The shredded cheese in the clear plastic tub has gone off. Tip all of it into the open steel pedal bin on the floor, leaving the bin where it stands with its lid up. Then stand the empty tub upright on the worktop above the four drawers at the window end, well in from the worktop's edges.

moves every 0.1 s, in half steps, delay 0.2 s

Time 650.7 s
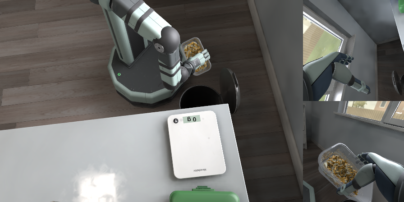C567 R527799422500582557591476535081t513489602i517596600m503590605r489594599e494706390 L569668405500600501424500564081t513510603i518411604m503411605r489410602e530622488

R499540501e497546500 L499540501e503544497
R499538501e500544500 L499538501e503544497
R499536501e500540500 L499536504e500542497
R499538501e499542499 L499538504e501542499
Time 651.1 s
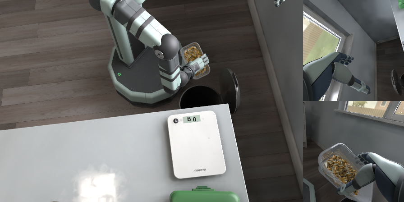C567 R527810422500582557591476535081t513489602i517596600m503590605r489594599e494716390 L569678405500600501423500564081t513510603i518411604m503411605r489410602e530631488

R499536501e499542499 L497538503e503542497
R499536501e499540499 L499538501e501542496
R500534500e500538500 L500536503e500542497
R500538500e500542500 L500538503e501542499
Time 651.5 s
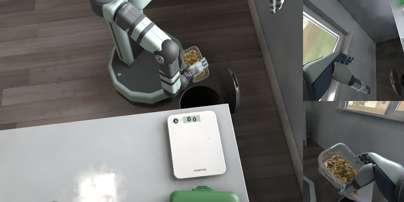C567 R527819422500582557591476535081t513489602i517596600m503590605r489594599e494727390 L569688405500600501424500564081t513510603i518411604m503411605r489410602e530642488

R499538501e499544499 L497538503e503542497
R499538501e499542499 L497538503e503542497
R499534501e500540500 L499536501e501542496
R499534501t494520502i501487504m501480502r501493503e500538500 L500536503e500542497
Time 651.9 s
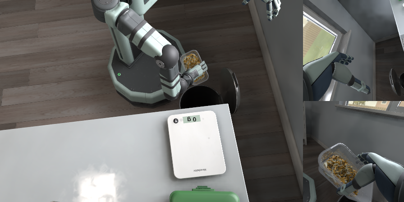C567 R527827422500582557591476535081t513489602i517596600m503590605r489594599e494733390 L569695405500600501424500564081t513510603i518411604m503411605r489410602e530648488

R500536503e499540499 L500538503e501542499
R500538503e499544499 L499540504e503542497
R500538500r500491503e499542499 L499538501e503542497
R499538501e499542499 L499538501e501542496
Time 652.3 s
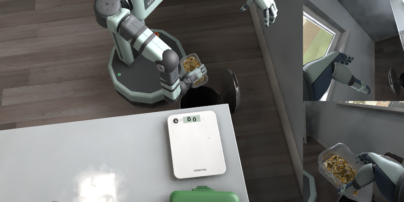C567 R527836422500582557591476535081t512489602i518595600m503590605r490594600e494743390 L569704405500600501423500564081t513510603i518411604m503411605r489410602e530659488

R499536501e499542499 L499538501e501542499
R499534501e500540500 L497536503e501542499
R500536500e500542500 L499538504e501542499
R500538500t497520502i500488504r500491503e500542500 L500538503e501542499
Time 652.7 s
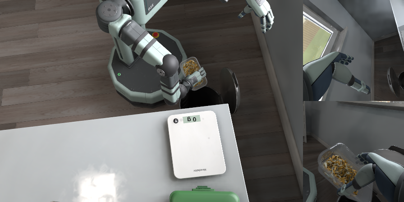C567 R527844422500582557591476535081t512488602i518595600m503590605r490594600e494752390 L569713405500600501424500564081t513510603i518411604m503411605r489410602e530667488

R499532501e500536500 L500532503e500540497
R499524501e503528497 L499524501e497540494
R499512501e501518499 L499514501e497528494
Le500512497
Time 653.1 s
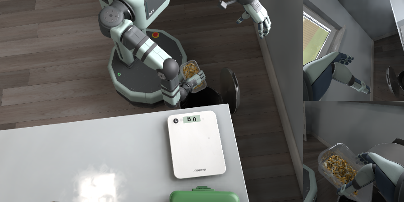C567 R527852422500582557591477535081t512488602i518595600m503590605r490594600e494759390 L569720405500600501424500564081t513510603i518411604m503411605r489410602e530675488

hold
hold
hold
hold
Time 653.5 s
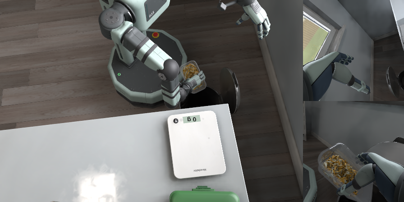C567 R527852422500582557591476535081t512488602i518595600m503590605r489594600e494759390 L569721405500600501423500564081t513510603i518411604m503411605r489410602e530676488

R508498500508502500500
R517498497518506501500
R524496495527510504500
R527494495533512504500e453560479
R525494491535514504500e443568484
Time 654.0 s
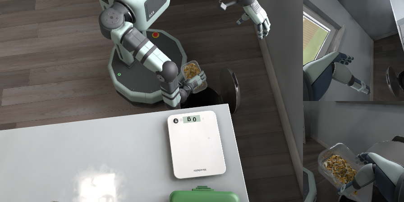C567 R529852422501577564592474530081t512488602i518595600m503590605r489594600e491765388 L569721405500600501423500564081t513510603i518411604m503411605r489410602e530676488

R521492487534514502500e442572494 L497498503
R517490488534514502500e442574505
R515490487534514502500e441576515
R514492486534516505500e445576525
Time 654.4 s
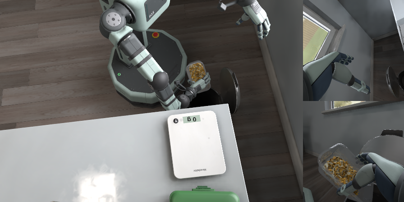C567 R534850421505561579594471516081t512488602i518595600m503590605r489594600e482776386 L569721405500600501423500564081t513510603i518411604m503411605r489410602e530676488

R513492484534516505500e452570535
R511490483533516507500e461560540
R510490481533516507500t497520503i499488504r501490503e469548540
R508490483533516507500e479534533
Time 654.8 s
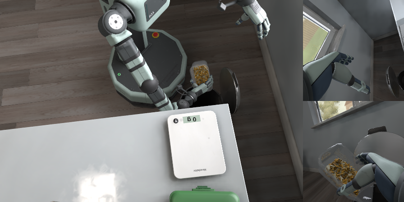C567 R537849418512540591596473499081t512488602i518595600m503590605r489594600e471791390 L569721405500600501423500564081t513510603i518411604m503411605r489410602e529677488

R507490484533518507500e483526523
R507488482531518508500
R507490482533516509500
R505492480533516509500m501483502r500492503
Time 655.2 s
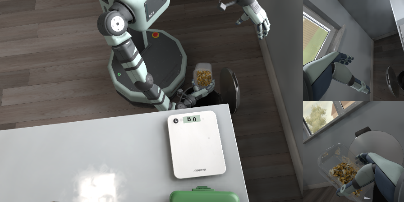C567 R539847414522518596596481482081t512487602i517595600m503589606r490593600e465799397 L569721405500600501423500564081t513510603i518411604m503411605r489410602e529677488

R504492482533516509500
R504494482531516508500
R504498482531516508500
R501502482531518508500
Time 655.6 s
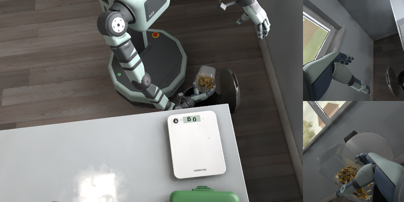C567 R541845409534495594594496466081t512487602i517594600m503589606r489593600e461802400 L569721405500600501423500564081t513510603i518411604m503411605r489410602e529677488

R500502483533518509500
R500502483533516507500
R498504482531516505500r501491503
R498506484531516505500
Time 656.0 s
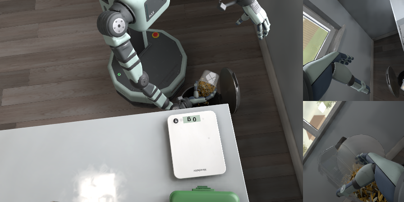C567 R541845405547476585588511454081t512487602i517594600m503589606r489593601e459805404 L569721405500600501423500564081t513510603i518411604m503411605r489410602e529677488

R497506486531516505500
R496504487527516504500
R496504487525514503500
R496504487527514501500
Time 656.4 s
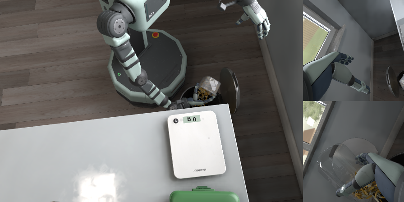C567 R542846401556461573583524449081t512487602i517594600m503589606r489593601e458807407 L569721405500600501423500564081t513510603i518411604m503411605r489410602e529677488

R494506492525514500500
R494506492525516500500
R493506490524516498500
R491506492523514497500
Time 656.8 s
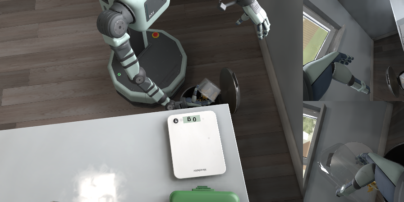C567 R541847398564449558577535446081t513487602i517594600m503589606r489593601e456809411 L569721405500600501423500564081t513510603i518411604m503411605r489410602e529677488

R491504492523512497500
R493504496520512497500
R494502497514508497500
R496502499507504498500
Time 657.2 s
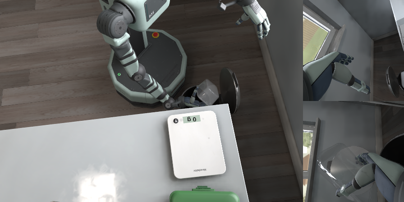C567 R539848395568439541572543445081t513487602i517594600m503589606r489593601e455811416 L569721405500600501423500564081t513510603i518411604m503411605r489410602e529677488

hold
hold
hold
hold
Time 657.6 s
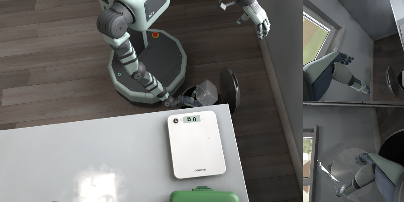C567 R539849394569436534570546445081t513487602i517594600m503589606r489593601e456811418 L569721405500600501423500564081t513510603i518411604m503411605r489410602e529677488

R501496501
R501494501
hold
hold
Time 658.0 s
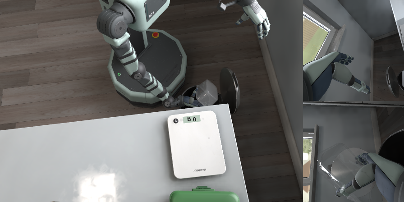C567 R539849394569436534570546445081t513487602i517594600m503589606r489593601e456811418 L569721405500600501423500564081t513510603i518411604m503411605r489410602e529677488

hold
R499494501e507494504 L500496503
R499484501e506484503 L500486503e503486500
R500470503e504470501 L500470503e503472500
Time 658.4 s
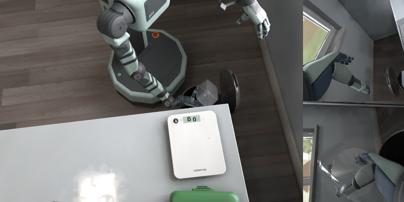C567 R539848394569436534570546445081t513487602i517594600m503589606r489593601e455811418 L569721405500600501423500564081t513510603i518411604m503411605r489410602e529677488

R499456501e499460499 L497456503e501462499
R499444501e489458494 L497446503e499458496
R499444501e484458490 L499446501e496458496
R499450501e494458497 L499452501e500458497
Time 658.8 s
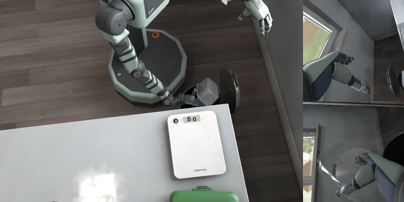C567 R539839394569436534570546445081t513487602i517594600m503589606r489593601e455803417 L569712405500600501424500564081t513510603i518411604m503411605r489410602e529669488

R500454500e501458501 L499456501e501458499
R501454501e501458501 L500456503e501458499
R500454503e500458500 L500454503e501458499
R499456501e503458503 L499456501e503458500
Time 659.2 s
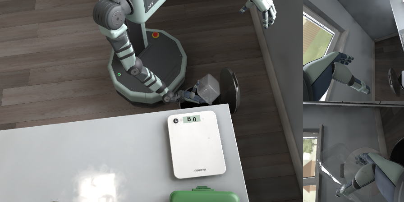C567 R539831394569436534570546445081t513487602i517594600m503589606r489593601e453797416 L569703405500600501423500564081t513510603i518411604m503411605r489410602e529662487

R499456501e504456501 L497458503e503458500
R500458503t496522502i501489503r501491503e509456506 L500462503e503458500
R500466503e521454512 L500468503e507458501
R499480501e520470511 L500482503e507474501
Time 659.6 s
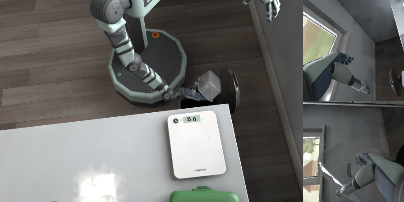C567 R539821394569436534570546445081t513487602i517594600m503589606r489593601e453787416 L569694405500600501424500564081t513510603i518411604m503411605r489410602e529652487

Rt495521502m501481501r500489503e510490504 Le504494499
R500498500
hold
L497496503
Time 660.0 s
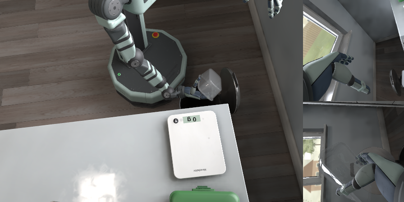C567 R539818394569436534570546445081t513488602i518595599m503590606r489593601e456781418 L569691405500600501424500564081t513510603i518411604m503411605r489410602e530647488

hold
R501486501500498500500
R503468503499496501500
R506442506497490500500
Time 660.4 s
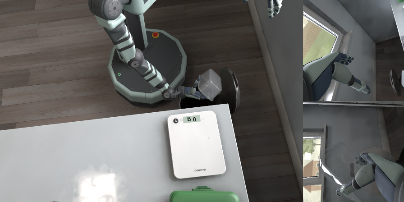C567 R539817394569436535570546446081t513488602i518595599m503590606r489593601e455781417 L569691405500600501423500564081t513510603i518411604m503411605r489410602e530647488

R506420508499486501500
R506400508497482506500
R503384508494480509500
R500376506493478510500
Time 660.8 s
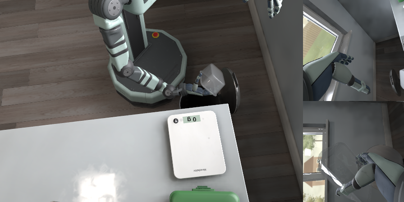C567 R540805395567438540573547450081t513488602i518595599m503590606r489593601e445778405 L569691405500600501423500564081t513510603i518411604m503411605r489410602e530647488

R496370501492476511500
R491368494490476513500
R486370489486478514500t494521502i500488504r502490503
R480372480485478516500
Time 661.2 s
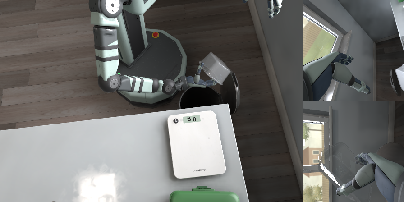C567 R540777395565447554576552460081t513488602i518595599m503590606r489593601e432754375 L569691405500600501423500564081t513510603i518411604m503411605r489410602e530647488

R474376475482480519500e444392463
R468380466479482521500e440396478
R463384458476482522500e440400489
R457388450473484524500e446414501
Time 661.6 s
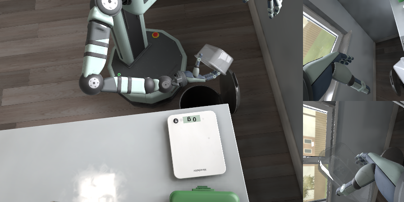C567 R535751390563464568573558464081t513488602i518595600m503590606r490593601e420730366 L569691405500600501423500564081t513510603i518411604m503411605r489410602e530647488

R451398444473486527500
R445406436469488529500
R441414431466488529500
R437420424466490529500
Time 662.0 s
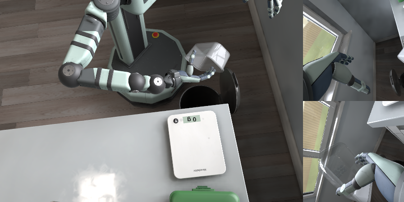C567 R524730377561490579565564459081t513488602i518595600m503590606r490593601e410714368 L569691405500600501423500564081t513510603i518411604m503411605r489410602e530647488

R434426422466492529500
R435438426466494526500
R443452436469496523500
R450460443472496523500
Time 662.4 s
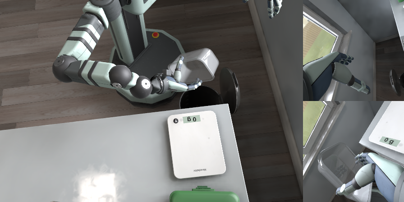C567 R509716361556521580553565446081t513488602i518595600m503590606r490593601e412704367 L569691405500600501423500564081t513510603i518411604m503411605r489410602e530647488

R458468451475496520500
R464478459479496516500
R467482462480498514500
R466482461482500513500
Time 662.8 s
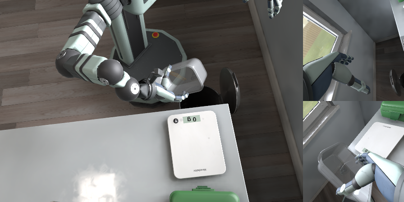C567 R500711350550540577546562437081t513488602i518595600m503590606r490593601e417696366 L569691405500600501423500564081t513510603i518411604m503411605r489410602e530647488

R460482455479500516500
R447480440472500520500
R435480426466500523500e537418536
R427484417462500525500e539426538
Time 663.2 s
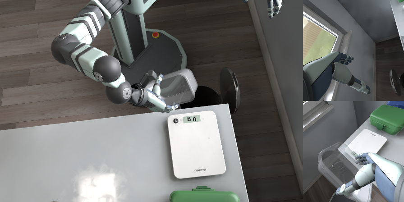C567 R492708341544555570540558429081t513488602i518595600m503590606r490593601e419682370 L569691405500600501423500564081t513510603i518411604m503411605r489410602e530647488

R423490413459502525500e533442532
R421496415459502525500e526466519
R423506416462502525500e520488505
R425516413462502525500e510506493
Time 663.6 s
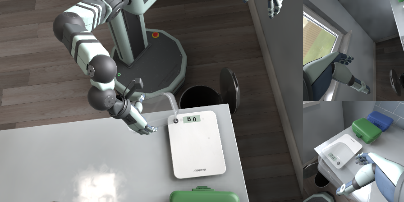C567 R473707319532582549530540413081t513488602i518595600m503590606r490593601e426665379 L569691405500600501423500564081t513510603i518411604m503411605r489410602e530647488

R427524415461502523500i501487504r500490503e496518487
R427536415461504523500e481526485
R433544423463504520500
R443554436471502516500
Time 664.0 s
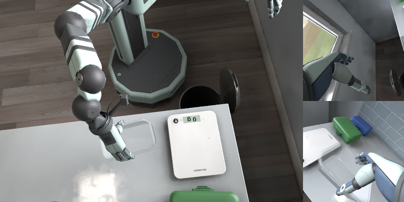C567 R456712300517596523522519404081t513488602i518595600m503590606r490593601e425668377 L569691404500600501423500564081t513510603i518411604m503411605r489410602e530647488

R457558452478502512500
R474558469485502507500
R487550485490500504500
R496534496
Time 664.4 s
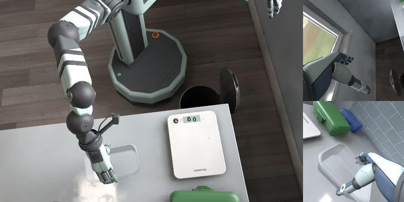C567 R446725288508599507520505402081t513488602i518595600m504590606r490593601e418674375 L569691405500600501423500564081t513510603i518411604m503411605r489410602e530647488

R499522501497500500500
R500512506
R500506506
hold
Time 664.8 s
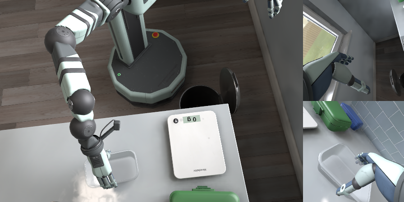C567 R446731287507600505520503402081t513488602i518595600m504590606r490593601e415677374 L569691405500600501423500564081t513510603i518411604m503411605r489410602e530647488

R500500503
hold
hold
Rt495515502i500491503m501487501r501493502
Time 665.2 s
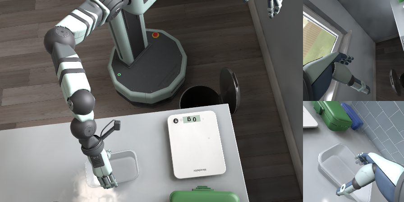C567 R446731287507600505520503402081t513488602i518595600m504590606r490593601e415677374 L569691405500600501423500564081t513510603i518411604m503411605r489410602e530647488

Rt499504501i500497501m500496501r500498501
Rt500499500i500501500m500500501r499500500
Rt500499499m500499500r499500500
Ri500500499m500500499r500500499
Rt500501500i500501499r500501499
Rt499498498i500504497m500503498r500503498
Rt499493496i500509494m500510494r500508495
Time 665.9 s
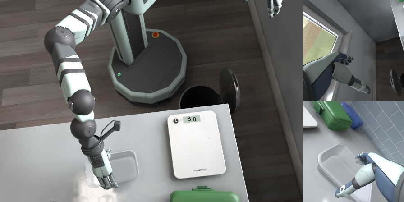C567 R446731287507600505520503402081t514485601i518597599m503592605r489595600e415678374 L569691405500600501423500564081t513510603i518411604m503411605r489410602e530647488

Rt499488492i500510493m500514490r500509494
Rt498488492i500508495m500512491r500510492
Rt500491492i499505497m500510492r500508493
Rr500506495
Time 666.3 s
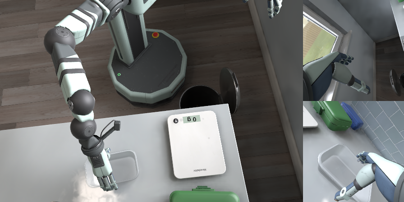C567 R446731287507600505520503402081t513475595i518606592m503603597r489604594e415678374 L569691405500600501423500564081t513510603i518411604m503411605r489410602e530647488

hold
hold
hold
Re509490503
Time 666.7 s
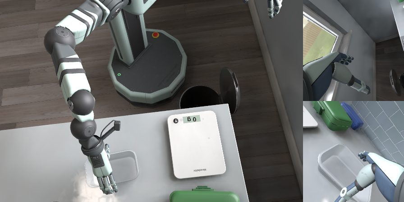C567 R446731287507600505520503402081t513469589i517610590m503611591r489611588e415678374 L569691405500600501423500564081t513510603i518411604m503411605r489410602e530647488

Re514476508
Re517470511
R499498504e519472510
R499500504e523474508
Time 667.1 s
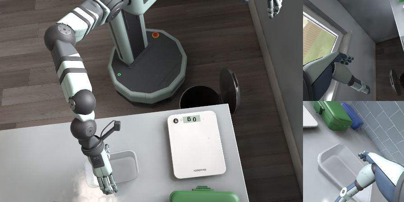C567 R446731287507600505520503402081t513469589i517610590m503611591r489611588e417673376 L569691405500600501423500564081t513510603i518411604m503411605r489410602e530647488

Re526476508
Re530476507
Re531480505
Re533484504
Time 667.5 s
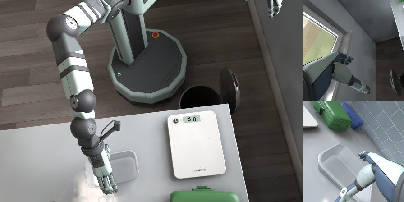C567 R446731287507600505520503402081t513469589i517610590m503611591r489611588e420669378 L569691405500600501423500564081t513510603i518411604m503411605r489410602e530647488

R500498503500500500500e535488501
R500500503e537490500
Re537494497
Re537498497
